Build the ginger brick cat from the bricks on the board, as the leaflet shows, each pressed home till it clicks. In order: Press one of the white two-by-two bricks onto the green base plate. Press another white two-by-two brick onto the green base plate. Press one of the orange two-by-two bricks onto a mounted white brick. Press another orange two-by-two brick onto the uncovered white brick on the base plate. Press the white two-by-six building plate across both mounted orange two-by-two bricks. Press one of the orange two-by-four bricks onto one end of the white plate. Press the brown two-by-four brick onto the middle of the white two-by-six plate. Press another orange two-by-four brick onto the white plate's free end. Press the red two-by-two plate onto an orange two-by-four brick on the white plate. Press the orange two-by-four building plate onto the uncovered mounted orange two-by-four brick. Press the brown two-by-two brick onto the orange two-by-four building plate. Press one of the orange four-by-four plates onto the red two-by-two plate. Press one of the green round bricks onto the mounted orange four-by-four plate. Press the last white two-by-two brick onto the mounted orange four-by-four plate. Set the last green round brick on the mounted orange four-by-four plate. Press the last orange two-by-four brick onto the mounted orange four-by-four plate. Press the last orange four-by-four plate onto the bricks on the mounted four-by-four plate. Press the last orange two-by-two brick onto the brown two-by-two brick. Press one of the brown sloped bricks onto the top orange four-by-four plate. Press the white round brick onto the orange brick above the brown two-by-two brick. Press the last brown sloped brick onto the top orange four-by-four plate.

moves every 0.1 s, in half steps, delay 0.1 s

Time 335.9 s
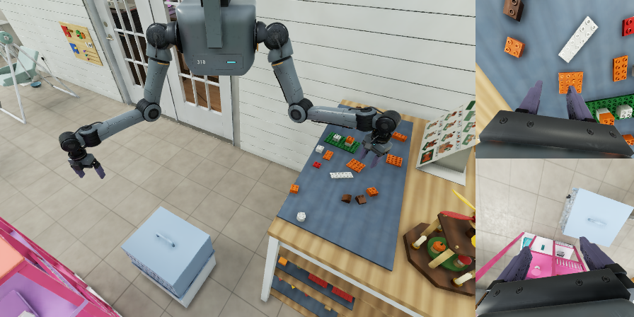C545 R320715439500600500600500492094e387661499 L639692426500600501457499590049e574655482

L498524405497524499500
L499524419498524501500
L501522442498520501500
L501518463497514499500
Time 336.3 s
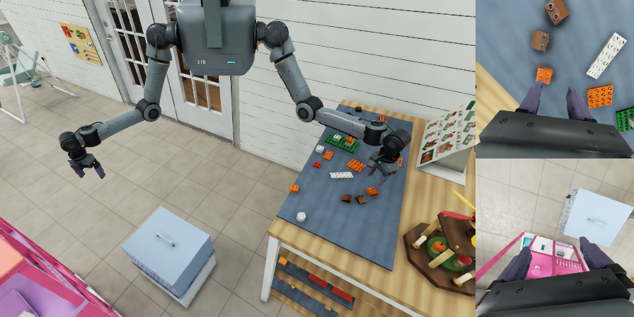C545 R320715439500600500600500492094e387661499 L639697406500600501474499597049e579646472

L498512484
hold
hold
hold
